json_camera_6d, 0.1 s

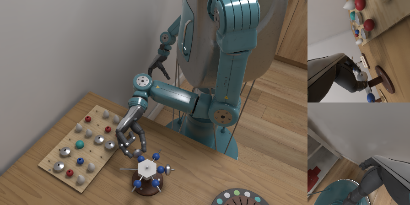R 27 -115 1502, 24 97 -5, -81 23 54, 96, tips 15 -12 123, 21 106 124, 4 106 125. L -53 151 886, 41 87 -28, 88 -30 37, 18, tips 14 -24 125, 15 -71 125, 6 -45 62. Base. Camera 1598, 0 -67 -74
{"right": {"position": [0.027, -0.115, 1.502], "rotation": [-0.539, 0.090, -0.838, -0.808, 0.227, 0.544], "gripper": 0.096, "thumb": [0.015, -0.012, 0.123], "index": [0.021, 0.106, 0.124], "middle": [0.004, 0.106, 0.125]}, "left": {"position": [-0.053, 0.151, 0.886], "rotation": [-0.237, 0.395, 0.888, 0.881, -0.297, 0.367], "gripper": 0.018, "thumb": [0.014, -0.024, 0.125], "index": [0.015, -0.071, 0.125], "middle": [0.006, -0.045, 0.062]}, "base": [0.000, 0.000, 0.000]}

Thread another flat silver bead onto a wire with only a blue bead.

{"right": {"position": [0.027, -0.115, 1.502], "rotation": [-0.539, 0.090, -0.838, -0.808, 0.227, 0.544], "gripper": 0.096, "thumb": [0.015, -0.012, 0.123], "index": [0.021, 0.106, 0.124], "middle": [0.004, 0.106, 0.125]}, "left": {"position": [-0.057, 0.141, 0.889], "rotation": [-0.253, 0.376, 0.891, 0.880, -0.293, 0.374], "gripper": 0.025, "thumb": [0.014, -0.019, 0.125], "index": [0.015, -0.074, 0.125], "middle": [0.006, -0.044, 0.068]}, "base": [0.000, 0.000, 0.000]}
